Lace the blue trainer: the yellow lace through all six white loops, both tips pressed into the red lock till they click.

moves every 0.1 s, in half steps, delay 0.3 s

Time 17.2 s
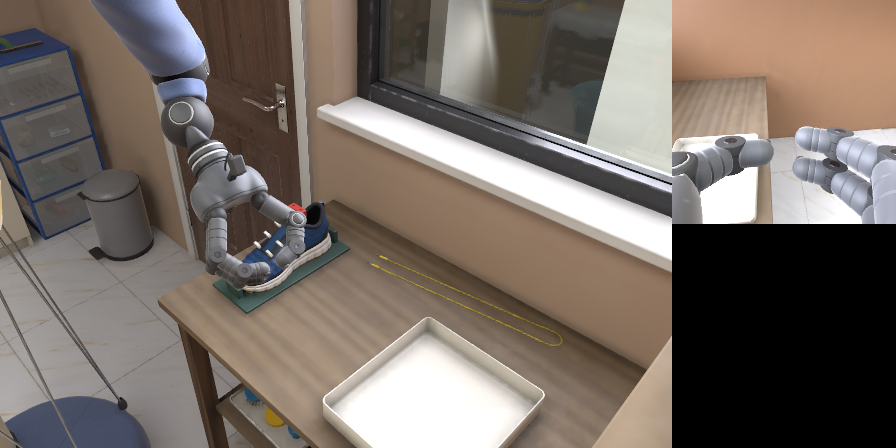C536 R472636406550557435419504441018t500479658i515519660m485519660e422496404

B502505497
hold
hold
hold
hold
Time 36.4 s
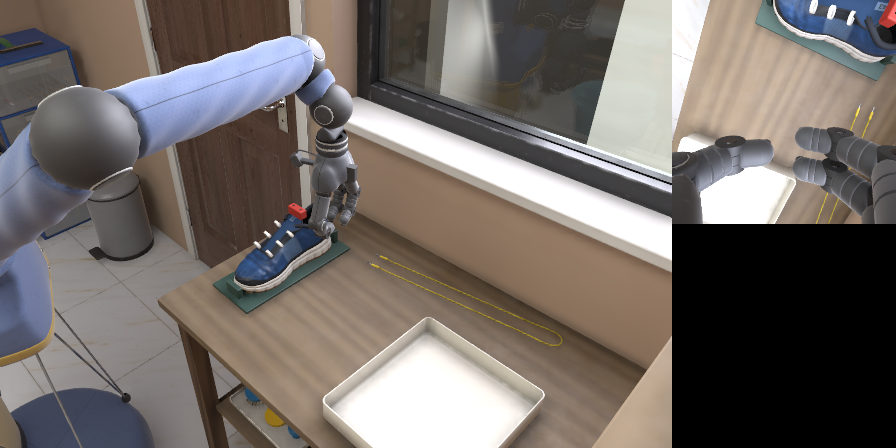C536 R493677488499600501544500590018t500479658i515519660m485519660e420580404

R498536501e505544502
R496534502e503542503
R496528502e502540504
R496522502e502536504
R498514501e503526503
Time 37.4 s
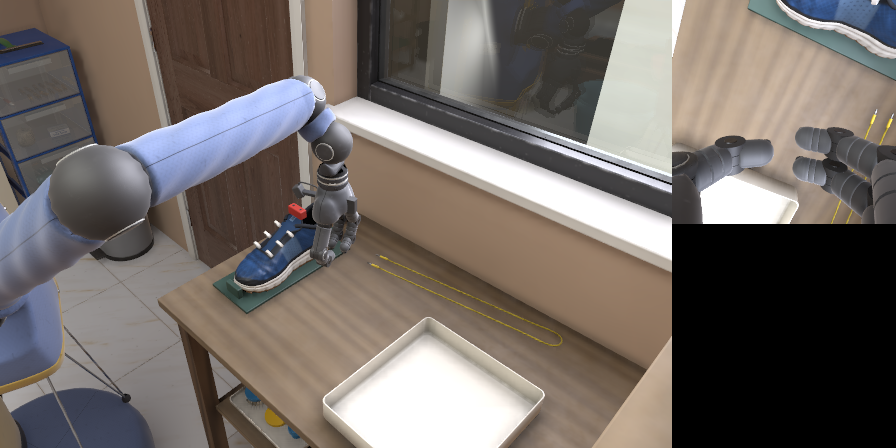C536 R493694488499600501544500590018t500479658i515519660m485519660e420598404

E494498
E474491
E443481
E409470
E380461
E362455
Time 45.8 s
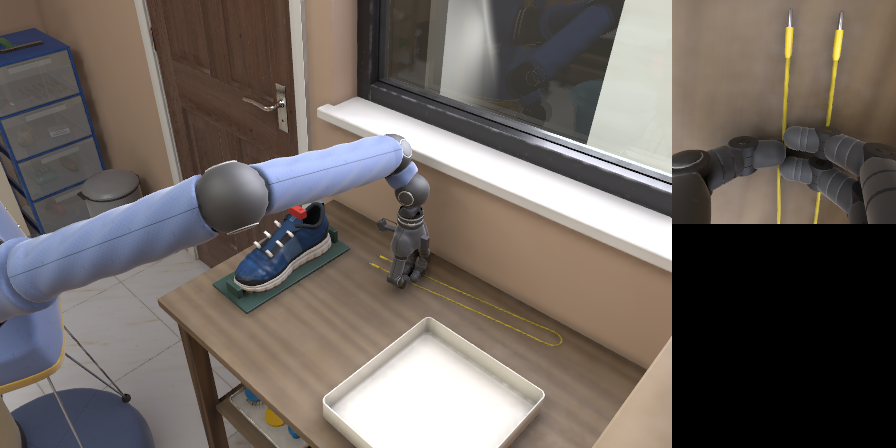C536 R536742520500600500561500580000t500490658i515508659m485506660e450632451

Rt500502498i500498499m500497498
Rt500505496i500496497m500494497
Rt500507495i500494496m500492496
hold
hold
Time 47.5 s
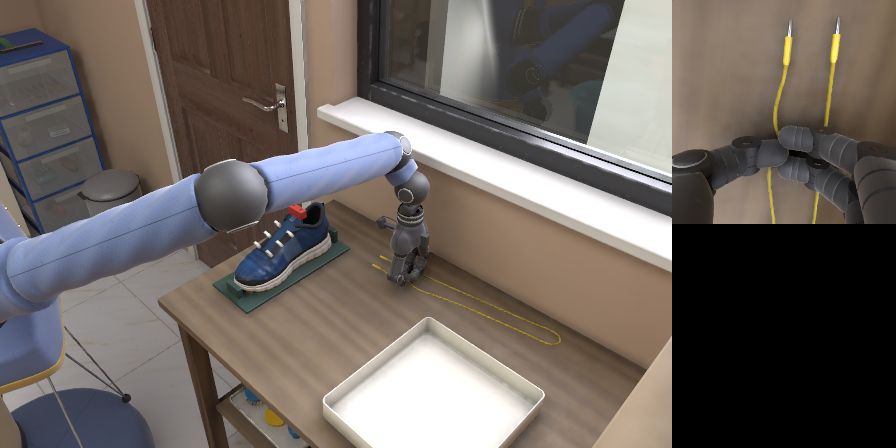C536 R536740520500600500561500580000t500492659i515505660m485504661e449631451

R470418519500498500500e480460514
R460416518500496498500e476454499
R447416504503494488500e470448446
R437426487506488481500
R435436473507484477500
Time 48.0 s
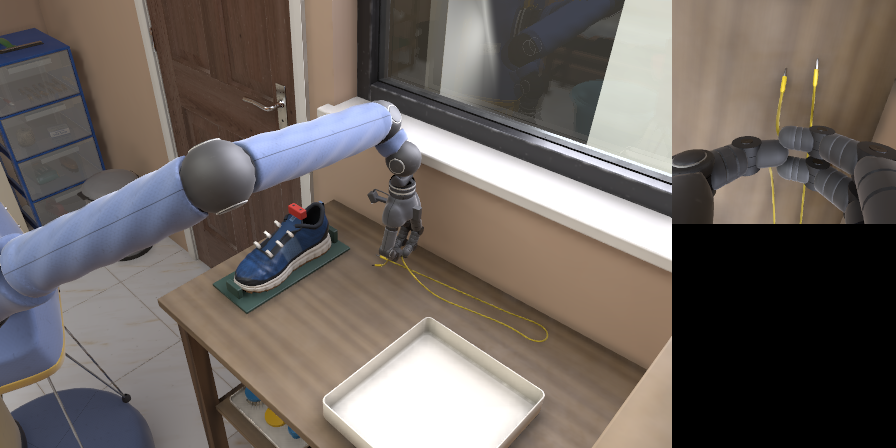C536 R530721524501600500560499580000t500492659i515505660m485504661e445621451

R435446469507484473500
R435452469507482473500e459480379
R435454469507482473500e454484386
R435454469505484472500e456490394
R435454467503484470500e455498398
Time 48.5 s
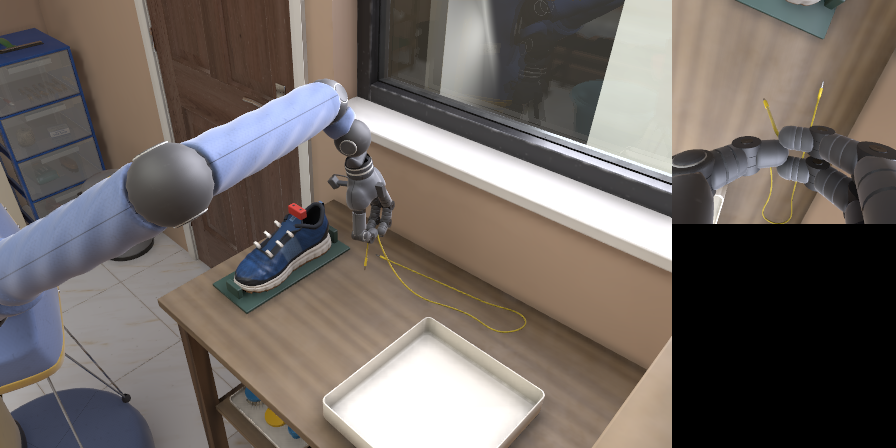C536 R514704519522597507547483586000t500492659i515504660m485504661e435608425

R433452472503484470500e456498408
R426452480501484472500e457498421
R421450501500488478500e463488452
R421452523500492484500e472478485
R424458546499494490500e480466516
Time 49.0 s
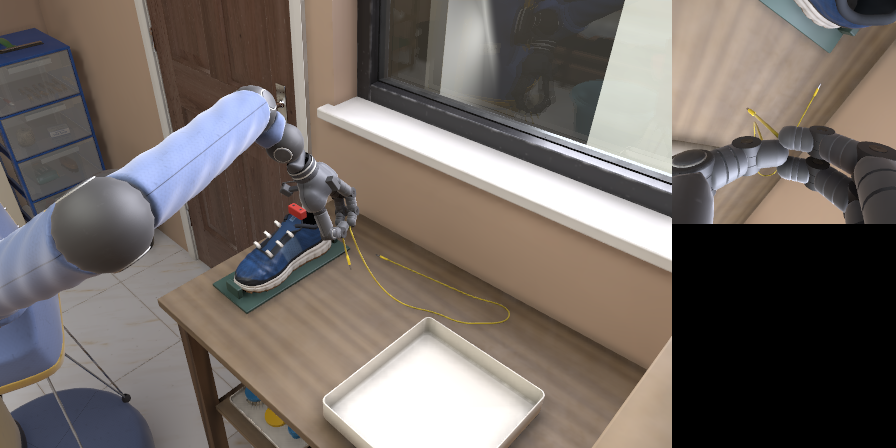C536 R497691510547587517526468591000t500492659i515504660m485504661e421605396

R429466558e488460539
R430470565500500500500e492460551
R430476565e492462555
R435484561e494466554
R443490556e496472552
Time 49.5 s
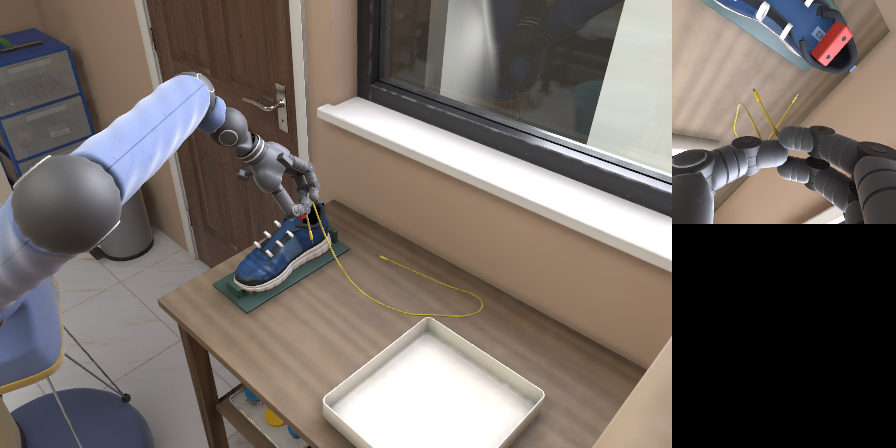C536 R478680520556580520517466592000t500492659i515504660m485504661e413596395

R456492549e499478546
R469490543e500486536
R480490532
R488492521
R493494509
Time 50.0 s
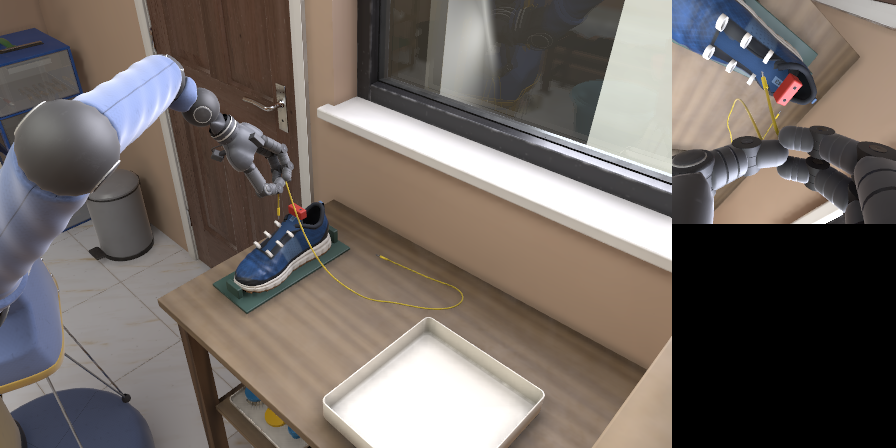C536 R463677535556581520517466592000t500492659i515504660m485504661e411586411

hold
hold
hold
hold
hold
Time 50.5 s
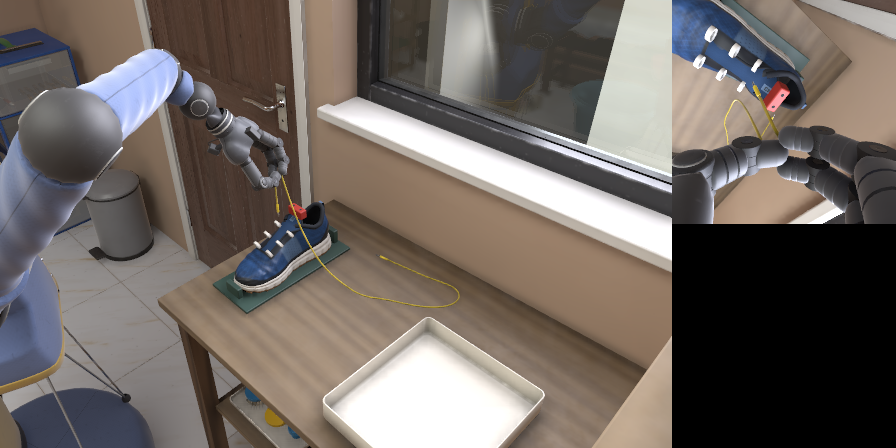C536 R461676539555581520517466592000t500492659i515504660m485504661e411584416

hold
hold
hold
hold
R497504506
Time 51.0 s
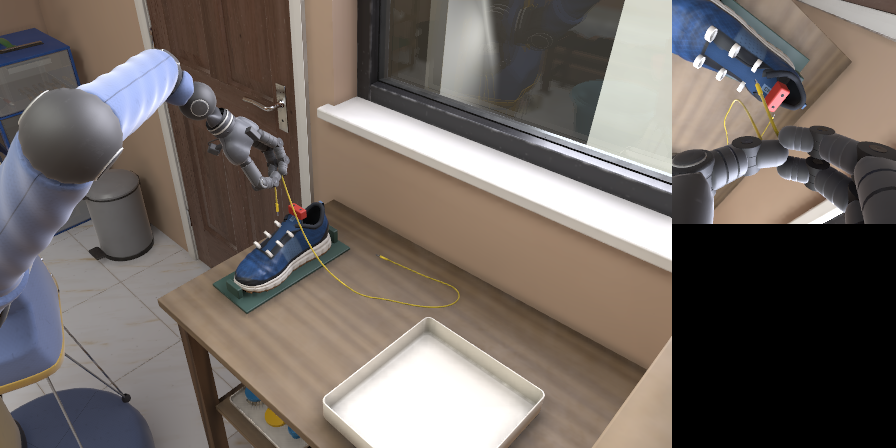C536 R461676539555581520517466592000t500492659i515504660m485504661e411584415

R497512510
R497516510
R497516510
R497514510
R497514510
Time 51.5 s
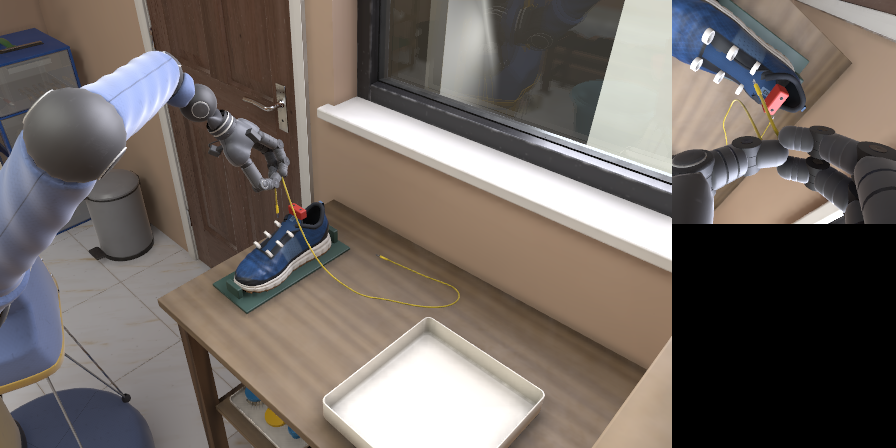C536 R461678540555581520517466592000t500492659i515504660m485504661e411584417

R495510506
R494506499
R492502497e500500496
R494504497e500500496
R494506499
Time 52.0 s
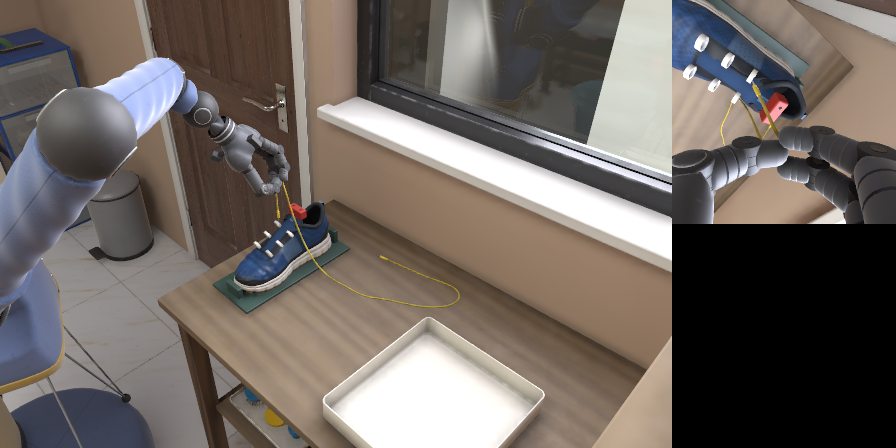C536 R461683541555581520517466592000t500492659i515504660m485504661e414586419

R496508502
R498506502
R498506502
R500508504
R505508507
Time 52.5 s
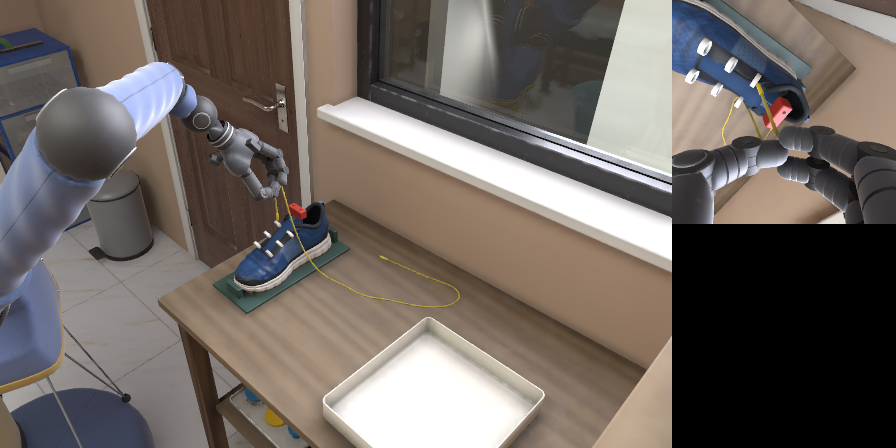C536 R460685541555581520517466592000t500492659i515504660m485504661e414585419

R508506505
R508506503
R508506503
R508506505
R506506501
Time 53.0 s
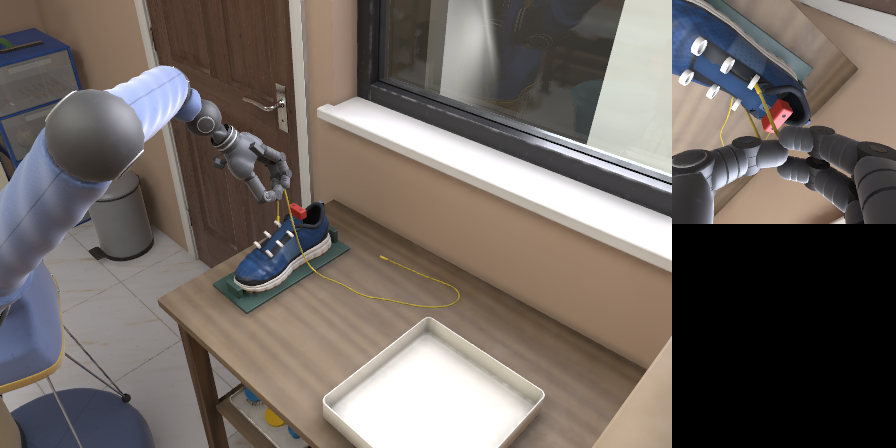C536 R462688542555581520517466592000t500492659i515504660m485504661e416587421

R502508496
R503510494
R502510496
R500510496
R496510496
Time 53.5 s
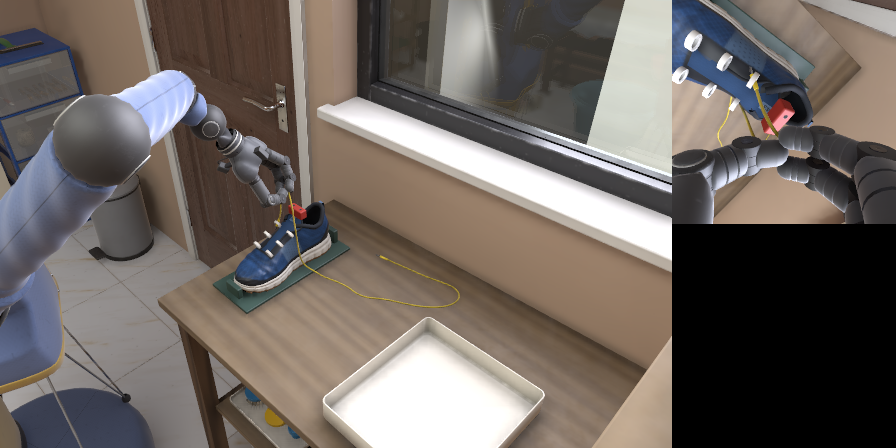C536 R464690541555581520517466592000t500492659i515504660m485504661e417589421

R494510495e502504496
R496510498
R496510500
R494510499
R492506495
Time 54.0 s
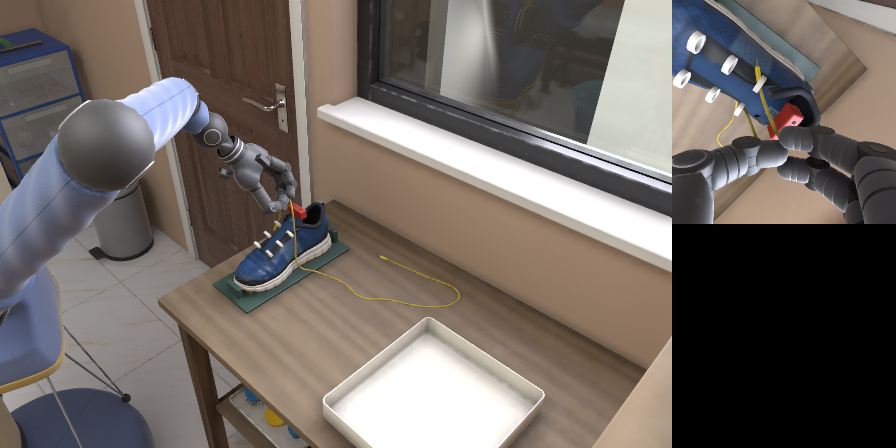C536 R464694540556581520517466592000t500492659i515504660m485504661e419590420

R491504493
R489504493
R489504495
R490506497
R492508497
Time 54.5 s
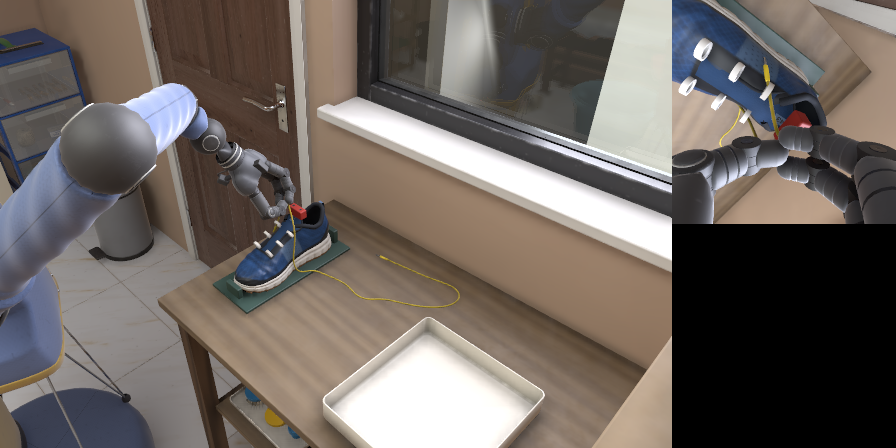C536 R463697539555581520517466592000t500492659i515504660m485504661e419591419

R496510500
R500510502
R504510502
R508508505
R509506505
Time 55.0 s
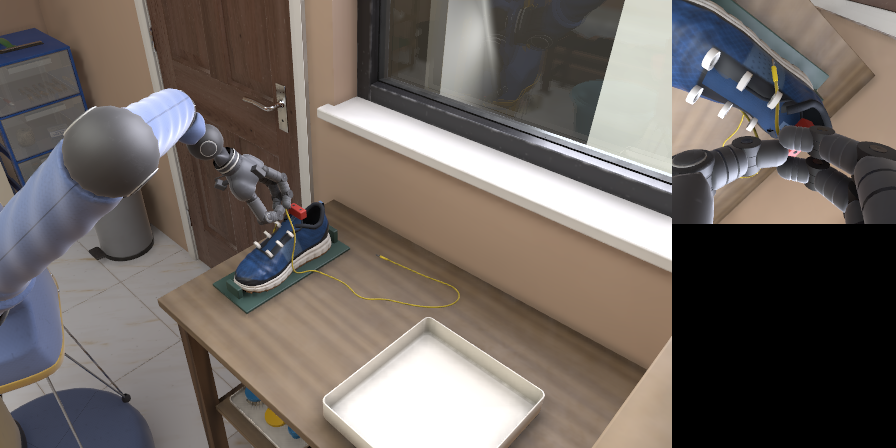C536 R462699538555581520517466592000t500492659i515504660m485504661e420592419

R509504507e504506502
R509502507
R507502507
R504500504
hold
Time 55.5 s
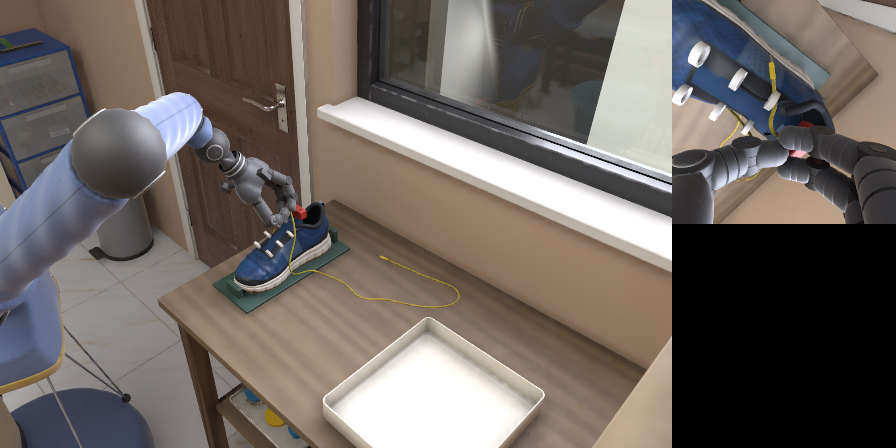C536 R465702539555581520517466592000t500492659i515504660m485504661e422593421

hold
hold
hold
Rt500507495i500496497m500494496
Rt500501497i500501499m500500498
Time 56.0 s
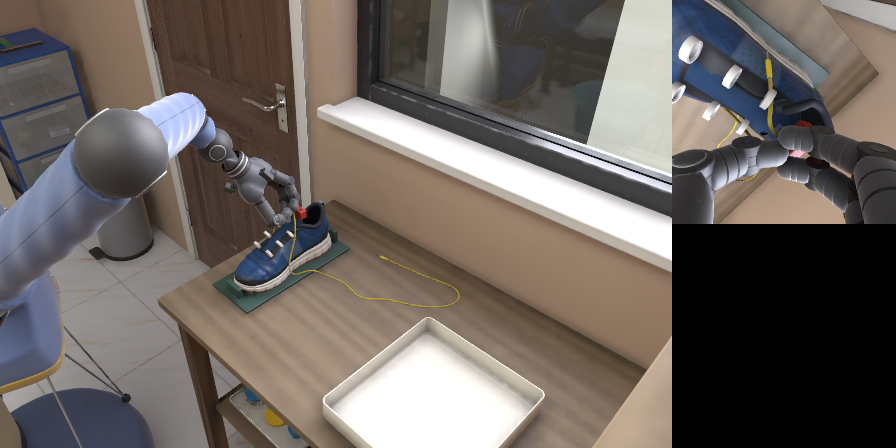C536 R466703540555581520517466592000t500492659i515504660m485504661e422594421

Rt500493499i500509500m500509499
Rt500489500i500512501m500512500
Rt500489502i500512501m500513501
Rt500494501m500507501
Ri500506501
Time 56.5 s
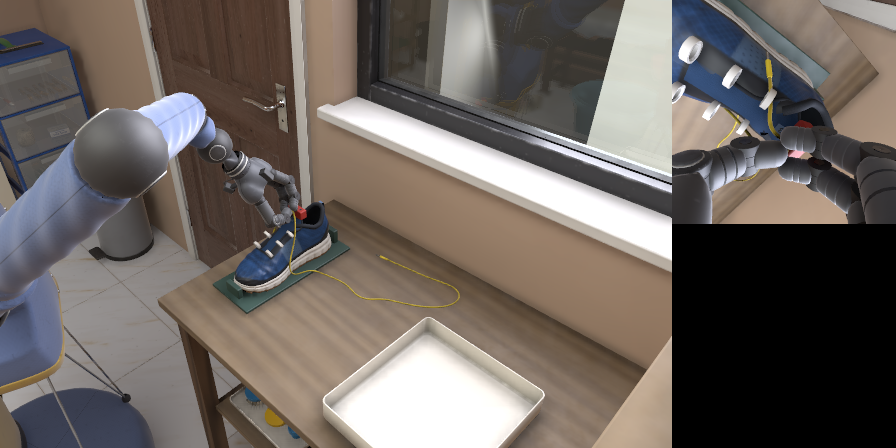C536 R466703540555581520517466592000t500489658i515508659m485508659e422594421

Ri500505502
Ri500505502
hold
hold
hold
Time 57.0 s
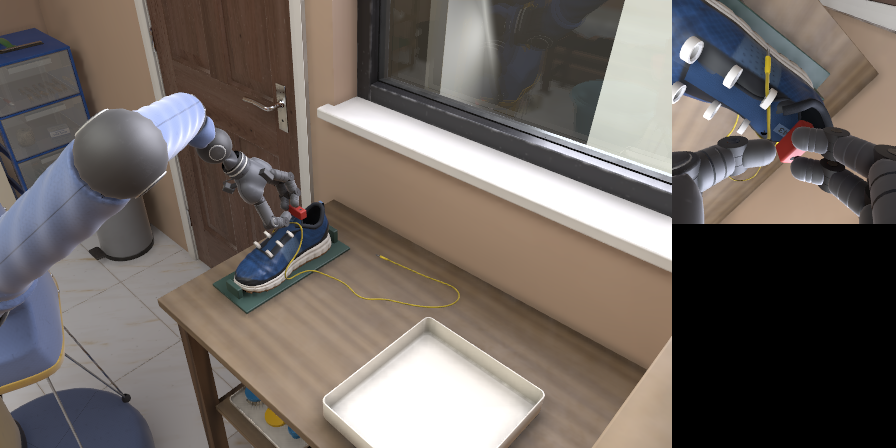C536 R466702539555581520517465592013t500481659i515516659m485517660e422594421

hold
R500488502t500499500i500506503m500502500
R500476504i500507503
R498472504
R496474504498502498500i500499499
R487490507489512495500i500497499e500482556
R477510511479520494500
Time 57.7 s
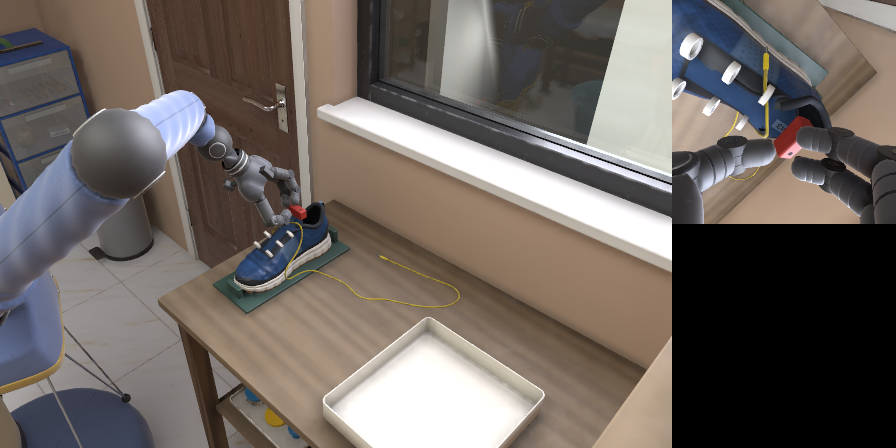C536 R466700540555581520517466592017t500480659i515521661m485518660e422593421

R470522517473524491500i500498499
R470522515473526487500
R470520513474526485500
R473520511475524485500i500499500
R475522511477522485500e466490645
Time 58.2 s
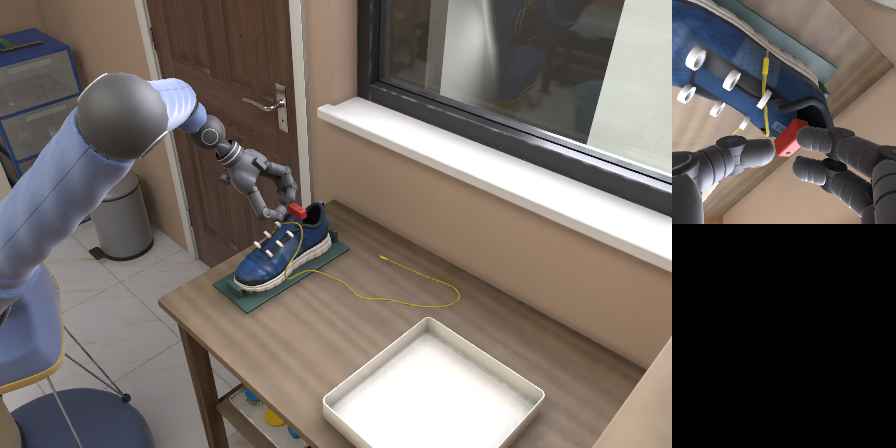C536 R462700541560580503527476593017t500480659i515520661m485519660e419586441

R479524510479520486500e448486643
R479524510479518486500e436488644
R479524510479518486500e431498645
R479524510482518484500e432510643
R481524508484516484500e435518630
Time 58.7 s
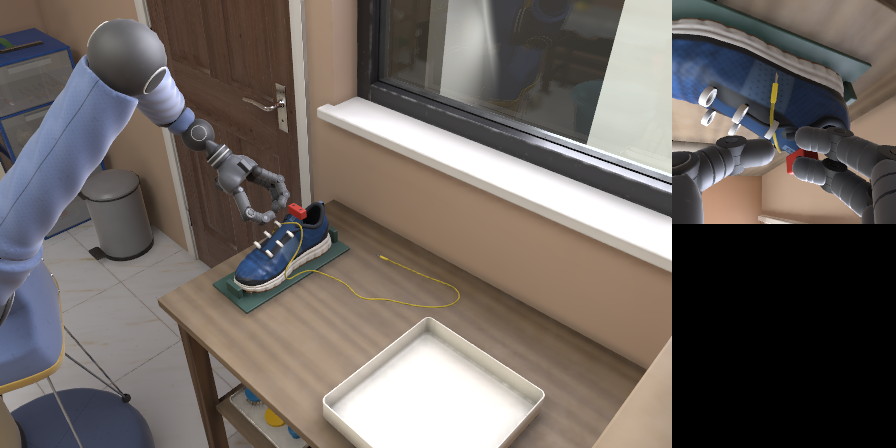C536 R456707543568569474544491589017t500480659i515519660m485519660e409581481

R485520508485514486500e441524612
R489512505491508491500e464520572
Re487510529
hold
hold
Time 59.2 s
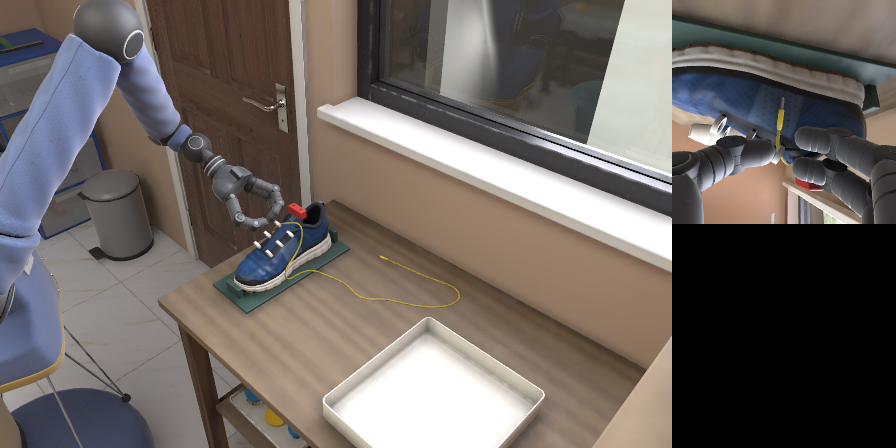C536 R452714545570553453556498583017t500480659i515519660m485519660e390583517

R494520503501508492500t500501500i500499500m500499500e487520541
R492536503502512486500t500502499i500498499m500498499e484538567
R496534502501510488500t500500499i500499500m500499500e496538550
R505520494503506492500t500501500
R505508492
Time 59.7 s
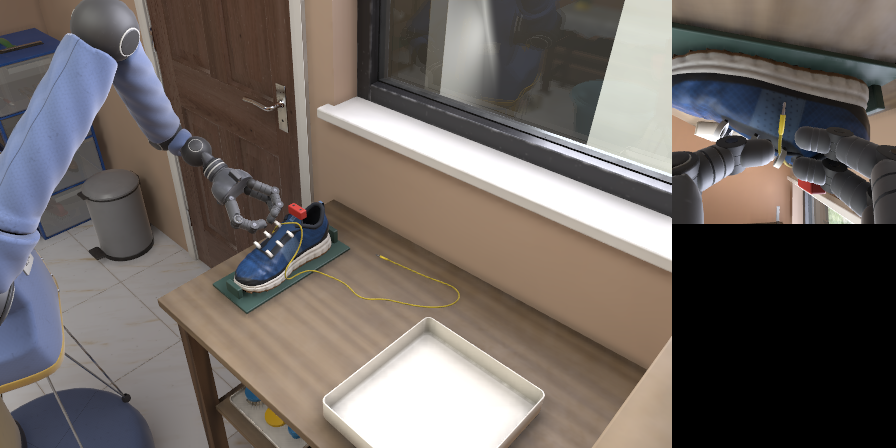C536 R451716545571550450559497581017t500480659i515519660m485519660e387585523

hold
hold
hold
R498498500t500499500
R500500498
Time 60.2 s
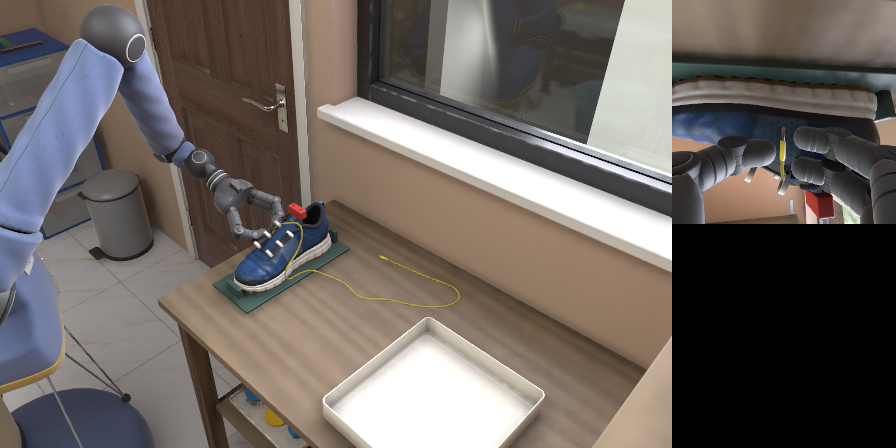C536 R452721544571546447563492577014t500481659i515518660m485518660e387590530

R500502498
R502502498
R502500496
R502500496
R500500498
R498498500
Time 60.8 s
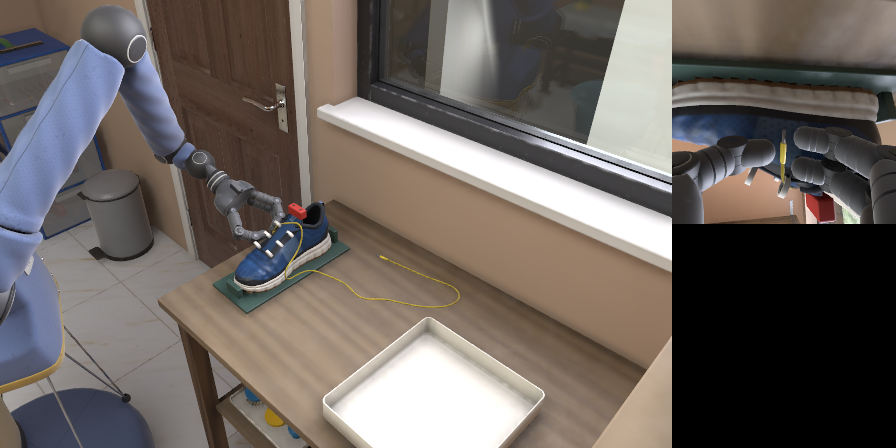C536 R452722544571546447563492577015t500480659i515518660m485518660e388591530

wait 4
Rt500500501
Rt500501501i500498500m500498500
Rt500505500i500495500m500495500
R500498500i500495500m500495500
R502500498t500504500i500495500m500495500
Rt500503500i500495500m500495500
Rt500503501i500495500m500495500
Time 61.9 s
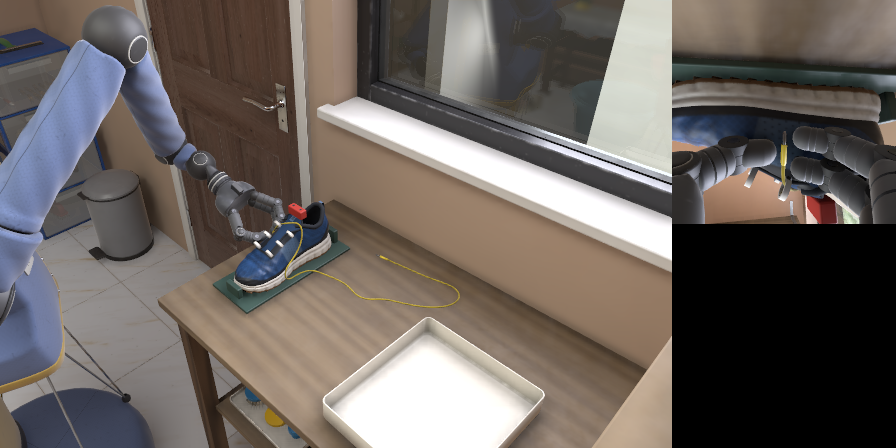C536 R452722543571546447563492577012t500482659i515516660m485517660e388591530

R500500498t500503501i500495500m500495500
Rt500503501
Rt500499500i500499499m500499499
Rt500502498i500498498m500497498
Rt500504496i500496497m500495496
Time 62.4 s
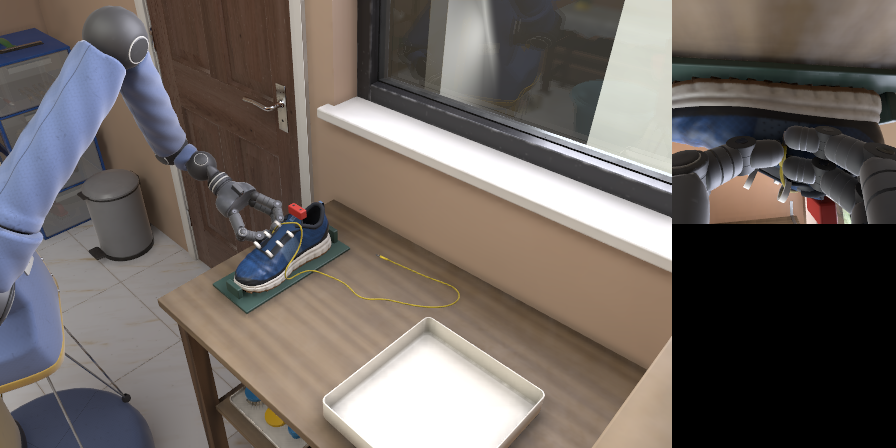C536 R453723543571546447563492577000t500488658i515509660m485510661e388591529

R500498498t500506496i500495497m500494496
R498494498t500510494i500492496m500491495
R492488495m500490495
R489484493t500511494
R487486494t500511493
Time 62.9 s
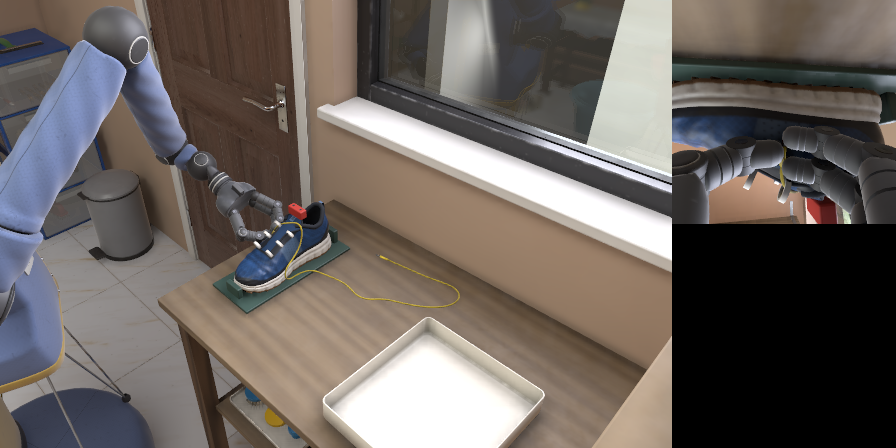C536 R453723543571546447563492577000t500488658i515508660m485509660e388591529

R484494496
R482502498
R486502498498500498500
R490500499
R494500499
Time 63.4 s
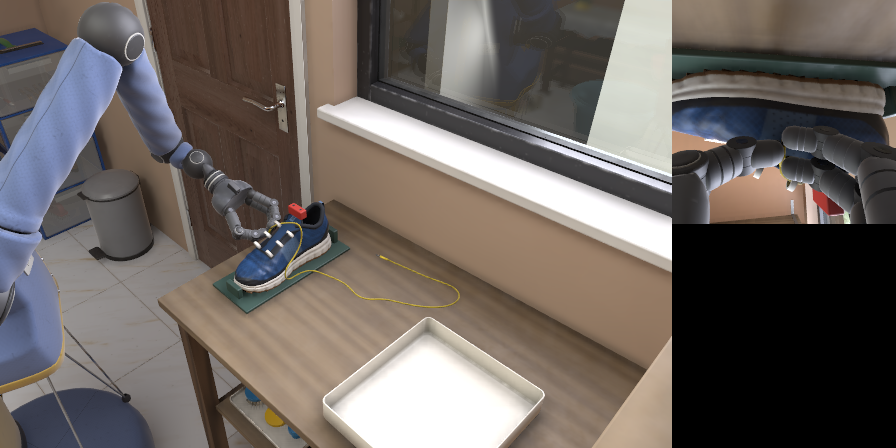C536 R451720542571546447563492578000t500488658i515507660m485509660e387589528

hold
hold
hold
hold
R482490502518500518500e480448449
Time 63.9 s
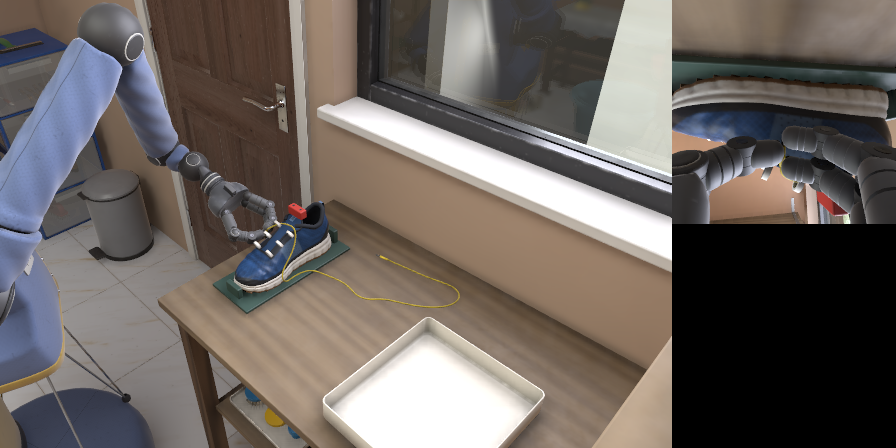C536 R449721541572545447563492578000t500488658i515507660m485509660e387590529

R464484502536500534500e464402391
R443474508536496542500e484404359
R426476518527490549500e520434353
R418480529515486550500e559472368
R414482535503482545500e579506402
R411484536497478542500e557512438
